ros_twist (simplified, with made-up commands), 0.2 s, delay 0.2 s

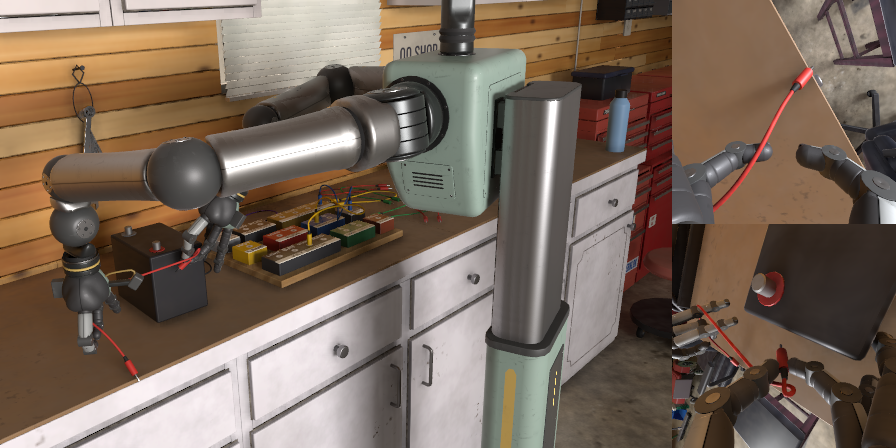R 516 255 144, 34 51 -79, 14 -86 -50, 5, tips 0 -13 144, 23 85 141, 0 10 147, -23 84 143. L 526 506 65, 4 -5 -100, -61 79 -6, 20, tips 0 20 129, 23 -103 129, 0 -18 131, -23 -103 129. Base. Camera -382 1207 658, 47 -82 -33, -87 -50 -2

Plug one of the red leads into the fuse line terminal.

right_twist: {linear: {x: 0.000, y: 0.000, z: 0.000}, angular: {x: 0.00, y: 0.00, z: 0.00}}
right_gripper: {position: 0.000}
right_thumb: {thumb_x: 0.000, thumb_y: 0.000, thumb_z: 0.000}
right_index: {index_x: 0.000, index_y: 0.000, index_z: 0.000}
right_middle: {middle_x: 0.000, middle_y: 0.000, middle_z: 0.000}
right_ring: {ring_x: 0.000, ring_y: 0.000, ring_z: 0.000}
left_twist: {linear: {x: 0.007, y: 0.048, z: 0.087}, angular: {x: 0.45, y: 0.29, z: -0.43}}
left_gripper: {position: 0.020}
left_thumb: {thumb_x: 0.000, thumb_y: 0.000, thumb_z: 0.000}
left_index: {index_x: 0.000, index_y: 0.000, index_z: 0.000}
left_middle: {middle_x: 0.000, middle_y: 0.000, middle_z: 0.000}
left_ring: {ring_x: 0.000, ring_y: 0.000, ring_z: 0.000}
cmd_vel: {linear: {x: 0.000, y: 0.000}, angular: {z: 0.00}}
